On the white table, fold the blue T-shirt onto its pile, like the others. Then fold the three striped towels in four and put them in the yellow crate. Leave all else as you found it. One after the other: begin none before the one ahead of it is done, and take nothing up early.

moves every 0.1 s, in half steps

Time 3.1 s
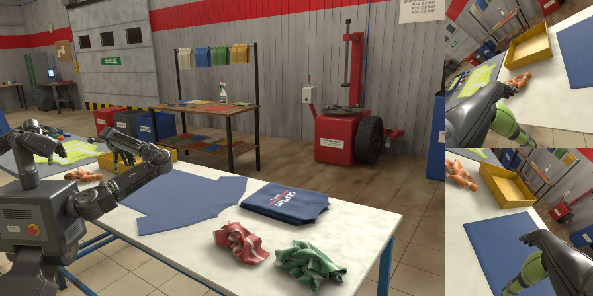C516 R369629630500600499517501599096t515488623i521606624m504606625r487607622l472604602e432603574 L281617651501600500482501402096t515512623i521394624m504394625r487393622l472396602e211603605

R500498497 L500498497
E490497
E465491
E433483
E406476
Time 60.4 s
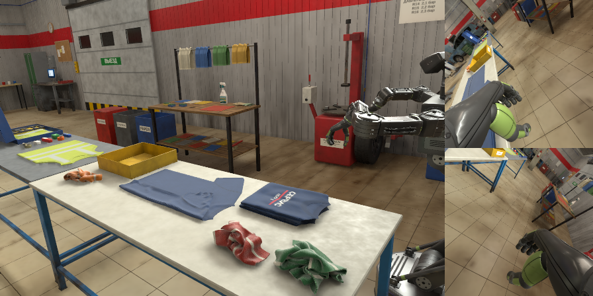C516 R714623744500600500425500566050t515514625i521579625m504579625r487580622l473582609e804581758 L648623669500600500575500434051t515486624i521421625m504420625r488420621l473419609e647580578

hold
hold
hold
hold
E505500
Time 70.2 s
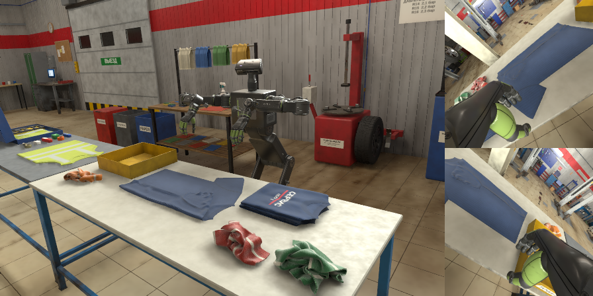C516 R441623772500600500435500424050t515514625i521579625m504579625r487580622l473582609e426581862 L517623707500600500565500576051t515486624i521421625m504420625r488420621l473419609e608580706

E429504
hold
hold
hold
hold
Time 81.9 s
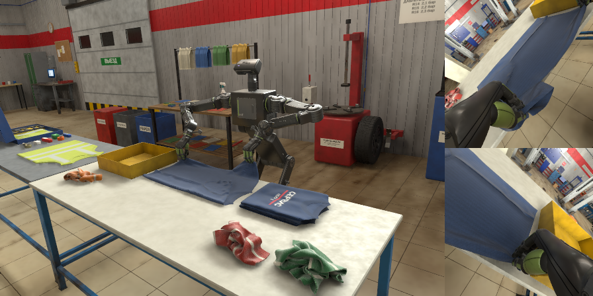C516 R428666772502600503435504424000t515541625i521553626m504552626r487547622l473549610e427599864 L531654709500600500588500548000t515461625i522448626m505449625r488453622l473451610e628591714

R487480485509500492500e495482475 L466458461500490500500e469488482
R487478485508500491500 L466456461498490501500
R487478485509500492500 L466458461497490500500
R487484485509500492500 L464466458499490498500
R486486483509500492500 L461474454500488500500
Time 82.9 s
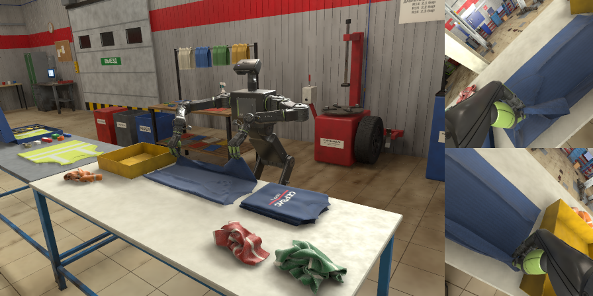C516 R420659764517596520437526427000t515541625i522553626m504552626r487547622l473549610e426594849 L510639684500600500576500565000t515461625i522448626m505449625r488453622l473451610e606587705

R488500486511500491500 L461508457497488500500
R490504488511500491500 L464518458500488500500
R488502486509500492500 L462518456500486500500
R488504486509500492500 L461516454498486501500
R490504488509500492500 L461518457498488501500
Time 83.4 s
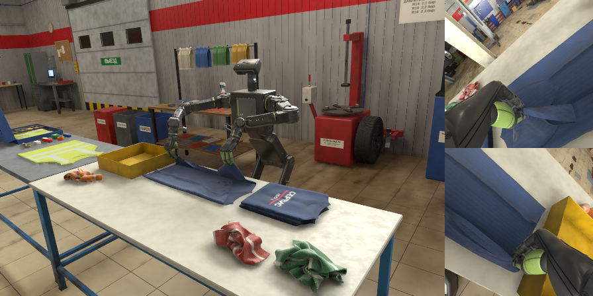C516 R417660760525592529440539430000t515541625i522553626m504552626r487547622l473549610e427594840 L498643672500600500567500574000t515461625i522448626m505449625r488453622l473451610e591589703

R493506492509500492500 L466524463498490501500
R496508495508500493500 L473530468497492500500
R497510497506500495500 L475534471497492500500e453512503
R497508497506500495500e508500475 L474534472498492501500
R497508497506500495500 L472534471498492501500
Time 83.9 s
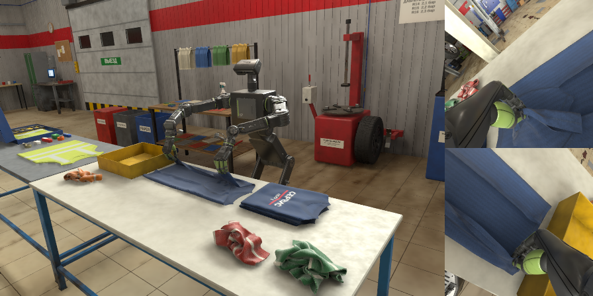C516 R416663758531588536443548433000t515541625i522553626m504552626r487547622l473549610e429596833 L490652662500600500561500579000t515461625i522448626m505449625r488453622l473451610e579593704

R496508495507500496500 L474536470500494500500
R499514498509500495500 L477536473500494500500
R500514500506500495500 L477534473498492501500
R500514500506500495500 L477532473498492501500
R501514502506500495500 L478530474498494501500
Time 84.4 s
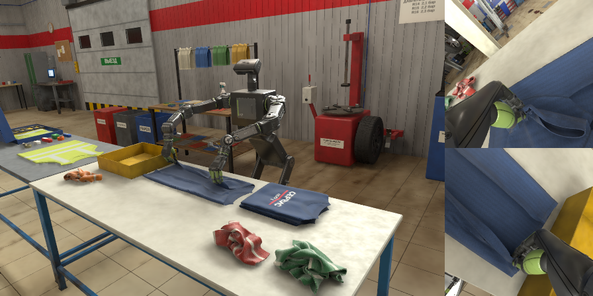C516 R415666757536583542446555437000t515541625i522553626m504552626r487547622l473549610e432597826 L483663654500600500555500583000t515461625i522448626m505449625r488453622l473451610e565599708

L487518485
R501502502502500499500
hold
hold
hold
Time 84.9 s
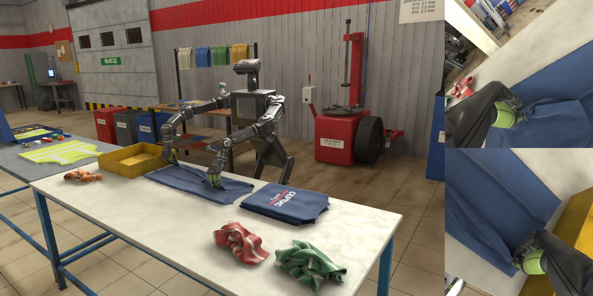C516 R415668757537582544447557438000t515541625i522553626m504552626r487547622l473549610e432598824 L481665652499600500554500584000t515461625i522448626m505449625r488453622l473451610e560601710

hold
hold
L504498502
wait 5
L503496503
hold
hold
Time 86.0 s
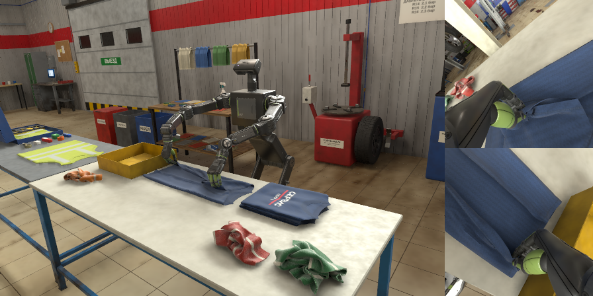C516 R415668757537582544447557438000t515541625i522553626m504552626r487547622l473549610e432598824 L481665652499600500554500584000t515461625i522448626m505449625r488453622l473451610e561601710

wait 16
R496498495497500503500
R490498488492500507500
R487498485491500508500
R488498486491500508500
R488498486492500507500
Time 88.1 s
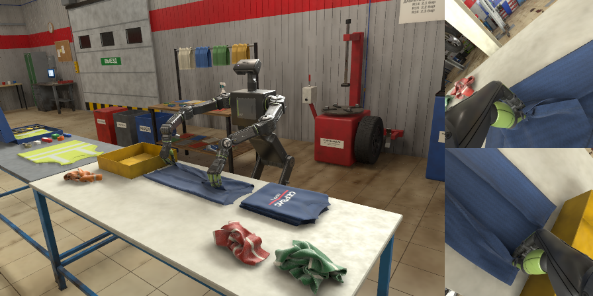C516 R412668754533586539444551434000t515541625i522553626m504552626r487547622l473549610e433598824 L481665652499600500554500584000t515461625i522448626m505449625r488453622l473451610e561601710

R488498486492500507500
hold
hold
R501498502
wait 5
R505496503
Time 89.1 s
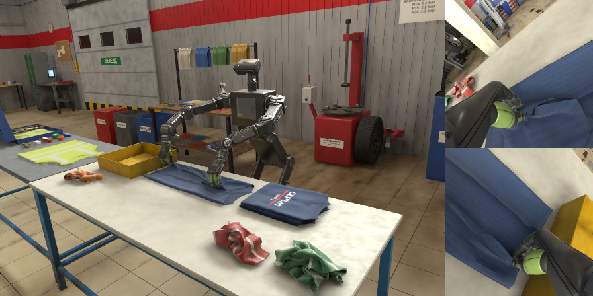C516 R410668752531588536443547433000t515541625i522553626m504552626r487547622l473549610e433599823 L481665652499600500554500584000t515461625i522448626m505449625r488453622l473451610e561601710

hold
hold
hold
R501498502t505538480m501489494 Lt505463480i497522490
R501498502t503524489i499489495m500498497r499508501l498506501 Lt503476489i498511495m499501498r499492501l498494501
Rt501495498i500514501m500515500r499519501l497520502 Lt501504498i499490500m499489500r499481502l497480502
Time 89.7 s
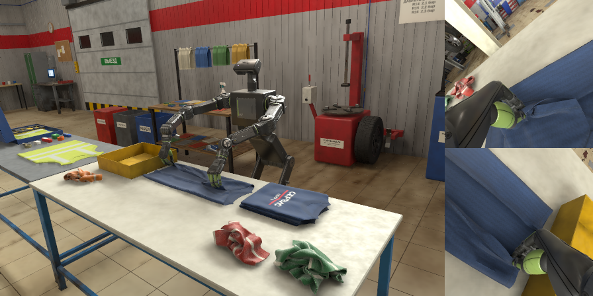C516 R411668752531588536443547433000t515542625i522554626m504554625r487552622l471553610e433599824 L481665652499600500554500584000t514460624i522447626m504448625r487448622l472447610e561601710

Rt501476500i499522500m500525500r500528500l500528500 Lt500524500i500475499m500477500r499469501l499473500
Rt500469500i498521499m501523500r500520499l501520499 Lt501529501i499476499m500479500r500480499l500478499
Rt500477500i499516498r501509499 Lt500521500i500482499m500485500r501491498l502487498
Rt500491499i500507499r501507499l501507499 Lt500507499m500491500r501495499l502493499
Rt500498500l501505499 Lt500501500i500498500
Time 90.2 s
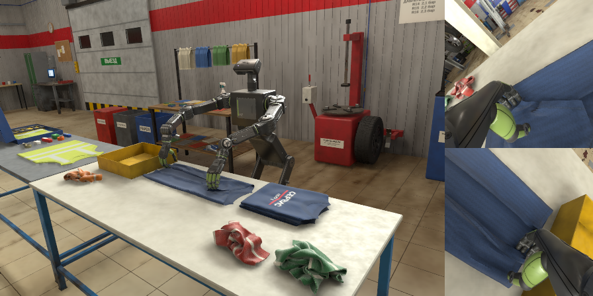C516 R411668752531588536443547433050t515514624i521579625m504579625r487578622l472580610e433599824 L481665652499600500554500584050t515486624i521420625m504422625r487422622l472419610e561601710

Lm500498500
Rr500501500
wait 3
R501494502 L501496502
R501490502 L500494500
R501488502 L499492498
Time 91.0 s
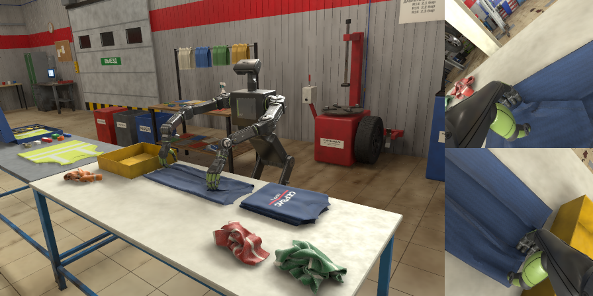C516 R410668752531588536443547433051t515514624i521579625m504579625r488580621l472582609e433598824 L481665652499600500554500584050t515486624i521421625m504421625r487421622l473418610e560601710

R503488503 L499490498
R503486503 L500488500
R503486503 L503488503
R504486502 L503488503
R503484500 L504486502
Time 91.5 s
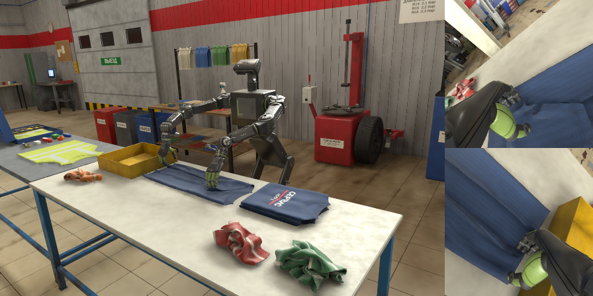C516 R411665752531588536443547433051t515514624i521579625m504579625r488580621l472582609e432597824 L480663651499600500554500584050t515486625i521421625m504421625r487421622l473418610e560600710

R501482502 L504484505
R501482502 L504484505
R504480502 L505482506
R504480502 L505480506
hold
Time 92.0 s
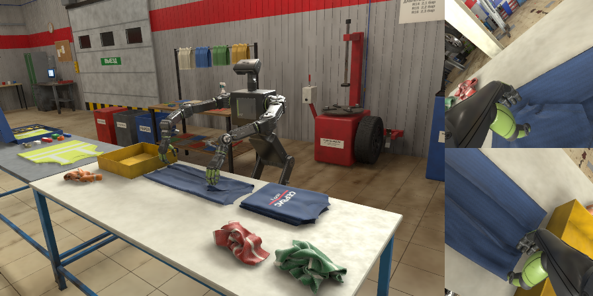C516 R411660752531588536443547433051t515514624i521579625m504579625r488580621l472582609e432595825 L481659652499600500554500584050t515486625i521421625m504421625r487421622l473418610e562598708

hold
R501498502
hold
R505498503498500501500 L503496503
R523498512497500503500 L505486506
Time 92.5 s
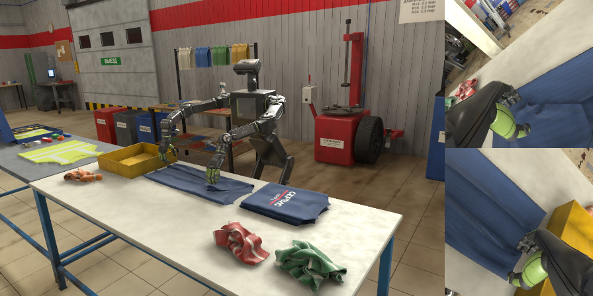C516 R411660752530589535443546433051t515514624i521579625m504579625r488580621l472582609e432595825 L481658652500600500554500584050t515486625i521421625m504421625r487421622l473418610e562598708

R542498522497500503500e486492533 L509478508500502500500
R551498525495500504500 L509474511
R552498527495502504500 L510474512500502500500
R552500527495500504500 L509474511500504500500
R548502522495500504500 L509476511e509484495
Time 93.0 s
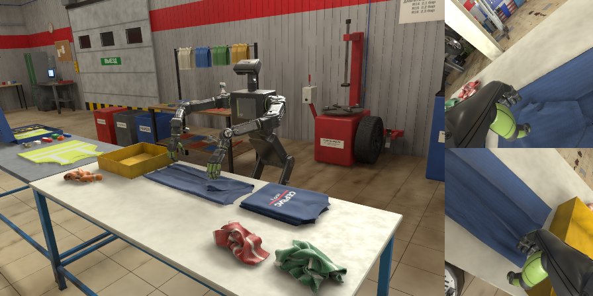C516 R424660758526591531441541431051t515514624i521579625m504579625r488580621l472582609e428594837 L483652654499600500556500583050t515486625i521421625m504421625r487421622l473418610e567595707

R529508512497500503500 L512478514500502500500e510482494
R511516504497500503500 L514480517500502500500
R501522502 L517482517500502500500
R498522501497500503500 L517482520500504500500
R493516492 L520480523
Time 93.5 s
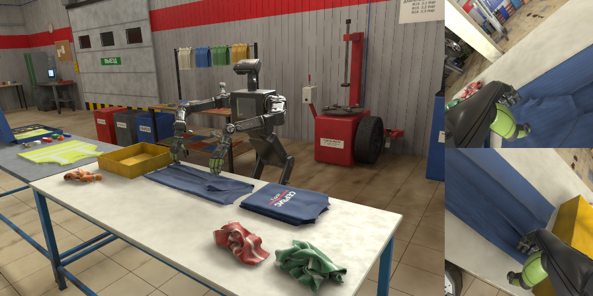C516 R426665759524593528440537430051t515514624i521579625m504579625r488580621l472582609e428596840 L487647659500600500558501581050t515486625i521421625m504421625r487421622l473418610e574591705

R488510486495500504500 L523480527
R486508483495500504500 L523482527500502500500
R484508482495500504500 L523482527502504499500
R482506479495500504500 L523484527
R478502474494500505500 L523486527500504500500
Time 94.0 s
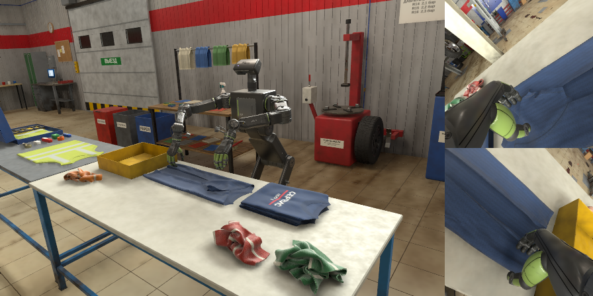C516 R421668753521595525438533428051t515514624i521579625m504579625r488580621l472582609e429598836 L493643666500600500560500580050t515486625i521421625m504421625r487421622l473418610e582589703

R477500473492500507500 L523486527500506500500
R477500473492500507500 L523486527
R477500473492500507500 L523486527500504500500
R478500474492500507500 L523486527500506500500e528490499
R478500474492500507500 L523486527e524488500
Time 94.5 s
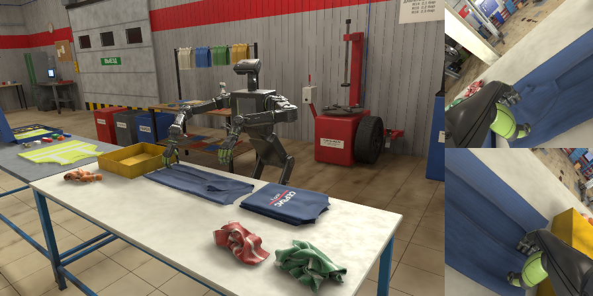C516 R415669745516597518437524426051t515514624i521579625m504579625r488580621l472582609e430599831 L499639673500600499564501577050t515486625i521421625m504421625r487421622l473418610e591587703

R479496476491500508500 L523486530502504499500
R489478481489500509500 L528488536
R501458486488500510500e494476502 L535486541
R507446489488500510500e493474511 L539486546
R509444492488500510500e493480511 L539486546
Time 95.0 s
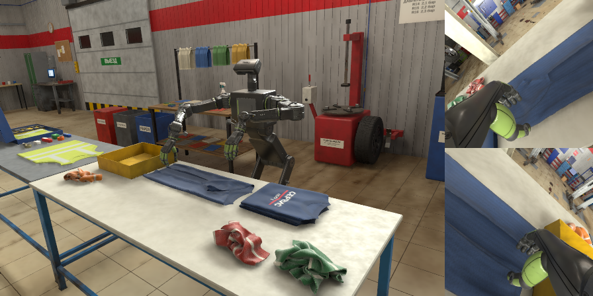C516 R413660739507599508435511424051t515514624i521579625m504579625r488580621l472582609e430596831 L508636683500600499565501576050t515486625i521421625m504421625r487421622l473418610e601585704

R525446510491500508500 L534492542
R543448529494500505500 L530498538
R548446538494500505500 L530496535501500502500
R552448539494500505500 L531498536
R554446538495500504500 L530498538
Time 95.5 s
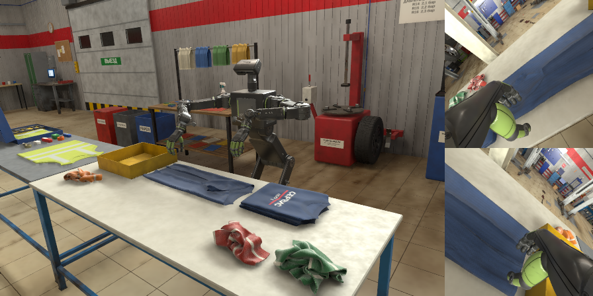C516 R424646747501600501435502424051t515514624i521579625m504579625r488580621l472582609e427591841 L516636693499600500565501576050t515486625i521421625m504421625r487421622l473418610e610586706

R548450535495500504500 L527498535e521496506
R530468522 L517498520e514492504
hold
hold
hold
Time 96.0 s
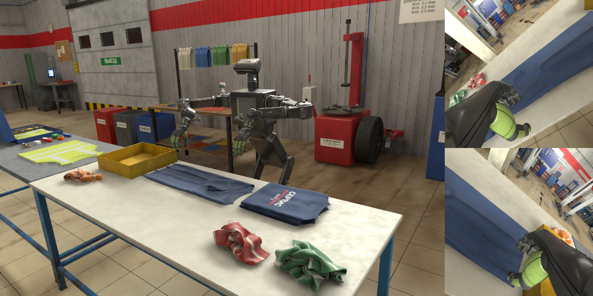C516 R429641750500600500435500424051t515514624i521579625m504579625r488580621l472582609e426588845 L519636696499600500565500576050t515486625i521421625m504421625r487421622l473418610e613585707

hold
hold
B500501498
B502504491
R501498502 B504509481
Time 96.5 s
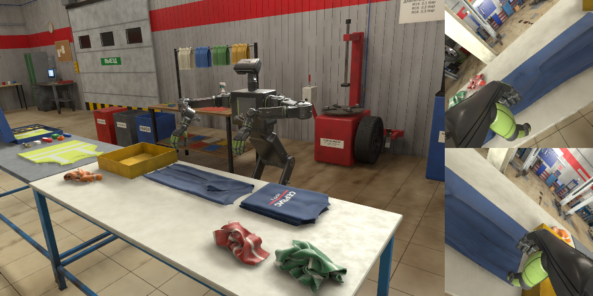C516 R428641752500600500434500425051t515514624i521579625m504579625r488580621l472582609e427588846 L517635696499600500566501575050t515486625i521421625m504421625r487421622l473418610e612585706

B506514471
B508518463
B510522454
B511525446
B513528439
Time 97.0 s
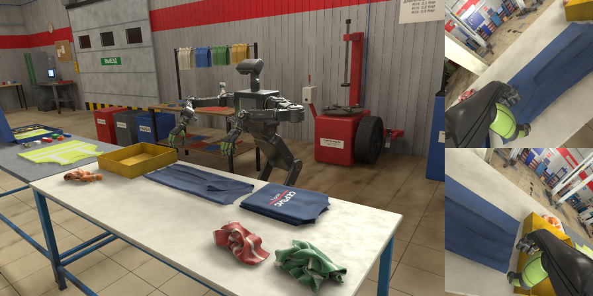C516 R422641762500600500422500438051t515514624i521579625m504579625r488580621l472582609e436588855 L501636692499600500578500563050t515486625i521421625m504421625r487421622l473418610e597585688

B515531434
B516533428
B516534425
B517536422
B518536422
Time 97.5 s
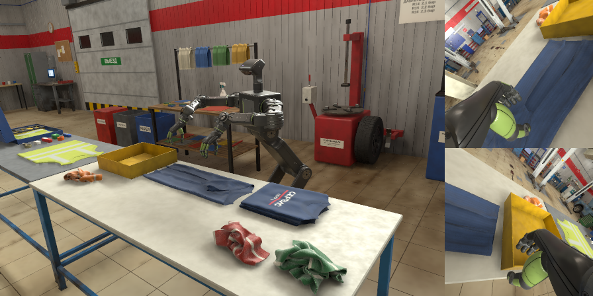C516 R417641782500600500407500462051t515514624i521579625m504579625r488580621l472582609e455588867 L472636693499600500592500538050t515486625i521421625m504421625r487421622l473418610e564585662

B518536421
L501498503 B518536421
B517535424
B516533428
B515531432
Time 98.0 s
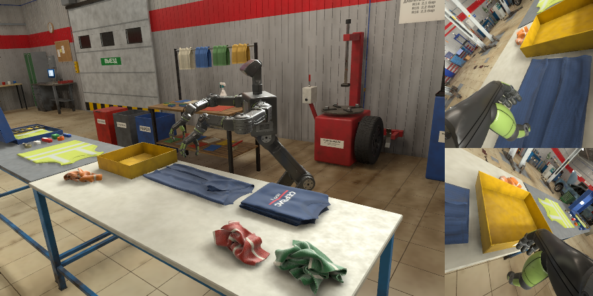C516 R417641803500600500400500490051t515514624i521579625m504579625r488580621l472582609e478588873 L444636702500600501600500510050t515486625i521421625m504421625r487421622l473418610e523585646

B513528438
B512526445
B510522453
B508519461
B506514470
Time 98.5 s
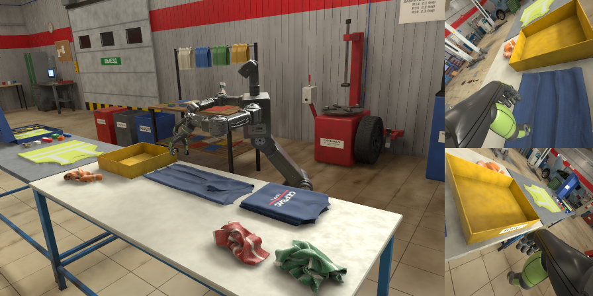C516 R420641816500600500400500509051t515514624i521579625m504579625r488580621l472582609e495588874 L428636711500600501600500491050t515486625i521421625m504421625r487421622l473418610e493585641

B504510479
B502505489
hold
hold
hold
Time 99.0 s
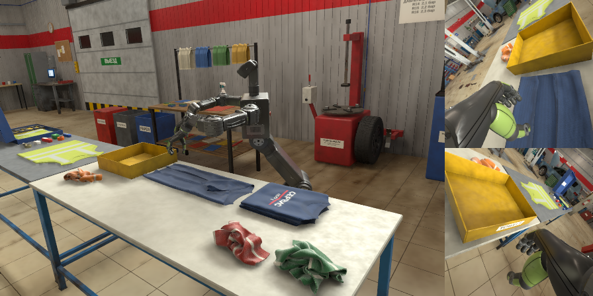C516 R421641818500600500401500512051t515514624i521579625m504579625r488580621l472582609e498588873 L426636713500600501599501488050t515486625i521421625m504421625r487421622l473418610e487585641

hold
hold
E509503
E531511
E558520
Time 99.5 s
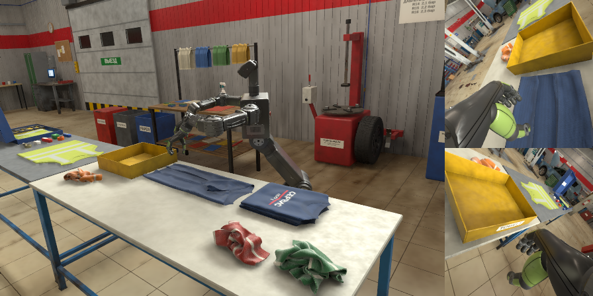C516 R421641818500600500401500512051t515514624i521579625m504579625r488580621l472582609e498588873 L426636713500600501599500489050t515486625i521421625m504421625r487421622l473418610e487585641

E574526
E568524
E544516
hold
hold
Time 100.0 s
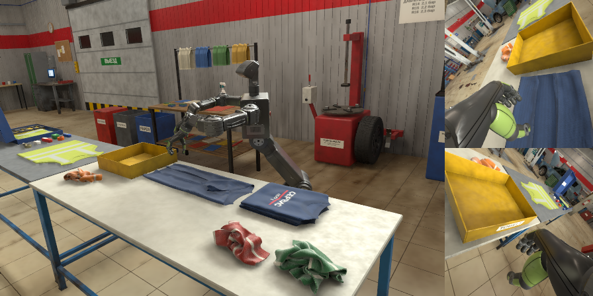C516 R421641818500600500401500512051t515514624i521579625m504579625r488580621l472582609e498588873 L426636713500600501599500488050t515486625i521421625m504421625r487421622l473418610e487585641

hold
hold
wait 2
R503502470498502500500t500502500r500497500l500497500 L483502502502506500500t500498500r500503500l500503500
R502504439498504501500t500510499i500496500m500498500 L465508502502512500500t500490499i500504500m500502500
R501506426498506501500t500503500i500497500m500497500 L457510500502514499500t500497500i500503500m500503500
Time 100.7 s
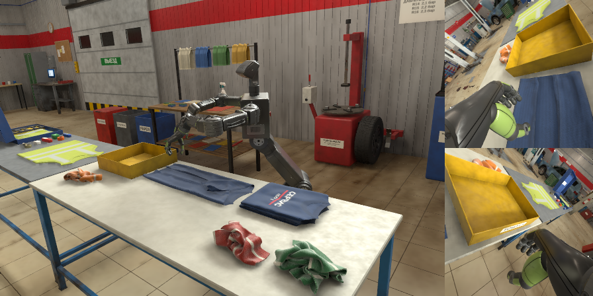C516 R421641812499600499401500513047t515517624i521578625m504579625r488578621l472579609e494588870 L422637714500600501599501484046t515483624i521422625m504421625r488423622l473420610e486586642

R501506426t501511499i500494500m500496500 L456510502502514499500t500490499i500506500m500503500
R502506429498504500500t500498500i500499500m500499500e461502456 L458510503504514501500t500503500i500501500m500501500
R504506429496506501500i500501500e462504452 L460510503504514501500i500499500
R502504431496506501500e463508448 L460508503502514499500
R502506431498504501500e465506449 L458508503502514499500
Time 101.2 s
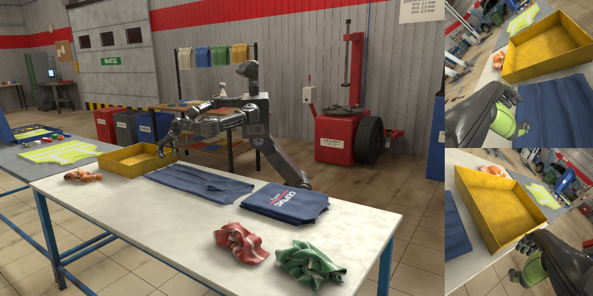C516 R421643791499600496402500518043t515519624i521576625m505576625r488577621l472579609e484590857 L410640714502600504596500471043t515482624i521424625m504424625r488423622l473421610e482587646

R502506429498504501500 L458510505502514500500e481508518
R502506429498506500500 L460508503504514501500e478504522
R502502431496506501500 L458506505504514501500
R503512433496504501500 L460514505502514500500
R495520450498504501500 L461522509502512500500
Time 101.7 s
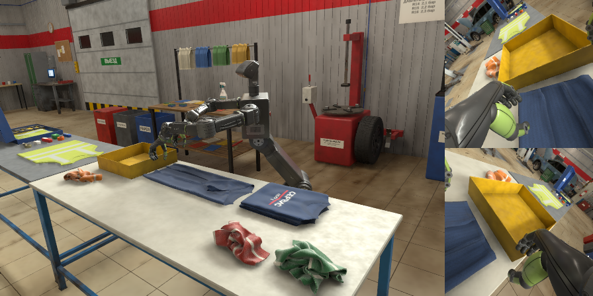C516 R421646771499600493403500523043t515518624i521576625m505576625r488577621l472579609e476592842 L398644715503600506591500458044t515483624i521424625m504424625r488423622l473421610e476589652

R487530466498506501500 L464534512502512499500
R484538472498506501500 L466544515502512499500
R486538472498506501500 L466544515502510500500
R486538472498506501500 L466542515502510500500
R486536472498504501500 L466540515502512500500
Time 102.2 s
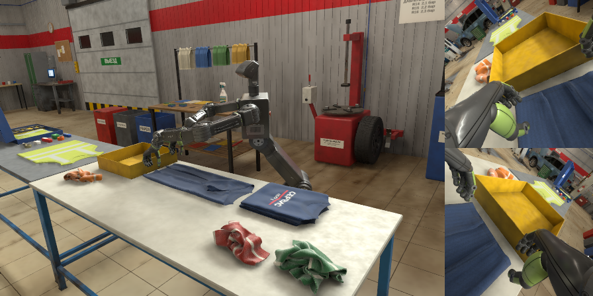C516 R417656762498600492404500528043t515518624i521576625m505576625r488577621l472579609e473599831 L388655718505600508586500448044t515483624i521424625m504424625r488423622l473421610e470596662

R486536472498504501500 L466542515502512500500
R486534474498506501500 L466538515500510500500
R493522486 L479522510500506500500
hold
R504496501 L504496501500500502500
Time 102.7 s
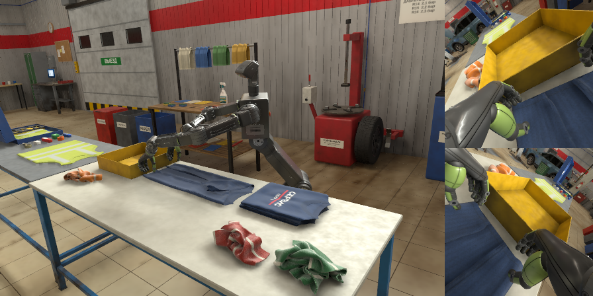C516 R414664757497600491405500531043t515518624i521576625m505576625r488577621l472579609e472604824 L381664721507599509582499442044t515483624i521424625m504424625r488423622l473421610e465603672

hold
hold
hold
R500498502
R499498504 L503498505
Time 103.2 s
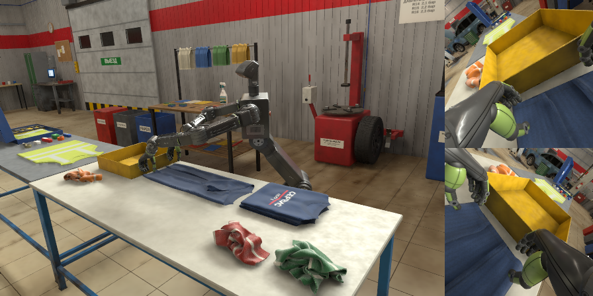C516 R414663757497600491405500531043t515518624i521576625m505576625r488577621l472579609e472603824 L381664721506599509582500442044t515483624i521424625m504424625r488423622l473421610e465603672

hold
hold
hold
R504508501 L502504500
R504518499 L500512502
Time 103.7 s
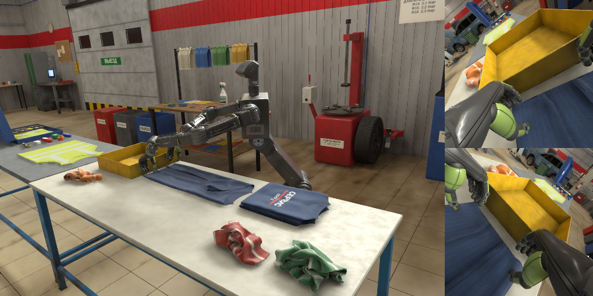C516 R414664757497600491405500531043t515518624i521576625m505576625r488577621l472579609e473604824 L381664721506599509582500442044t515483624i521424625m504424625r488423622l473421610e465603673

R502520499e501506494 L499516504
R502520500 L499516504
R502520500 L500516502
R502520499498500501500 L500514502
R502520499 L500514502
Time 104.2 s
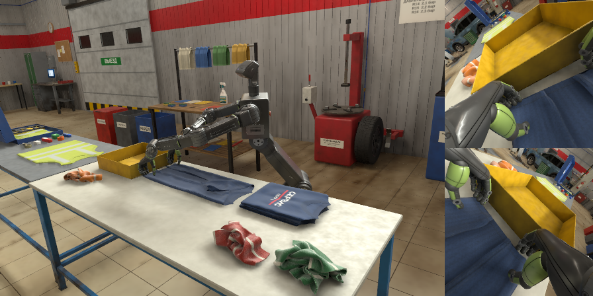C516 R414670756497599490405500531043t515518624i521576625m505576625r488577621l472579609e473607822 L380669721506599509582500442044t515483624i521424625m504424625r488423622l473421610e465606676

R504518501 L499514504
R504510501 L501508502
R502504500 Lm500499501r500499500
Rt500499501m499500500
Lm500498501
hold
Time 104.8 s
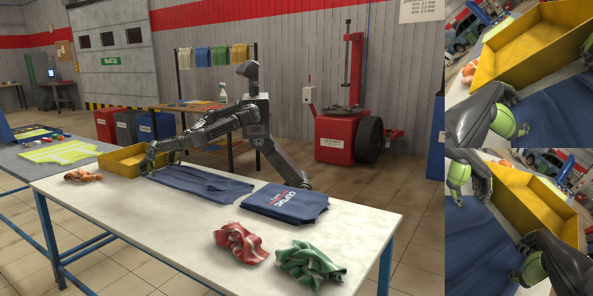C516 R414673756496599490405500531043t515518625i521576625m504576625r488577621l472579609e473608822 L379671721506599509582501442044t515483624i521424625m504425625r488424622l473421610e464607677

hold
R502504500t500498500 Lr500498500
R502508500 Lt500499501m500497502
Ri500500501
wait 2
Ri501500500m501500501
Rt500504500i501493499m500495500r500495500l500495500 Lt500493499i500504500m500504500r500505500l500503500
R506506501i500493500m500495500 L506506499i500505500m500505500
R508506500t500505500m500495500r500495500l500495500 Lm500505500r500505500l500503500
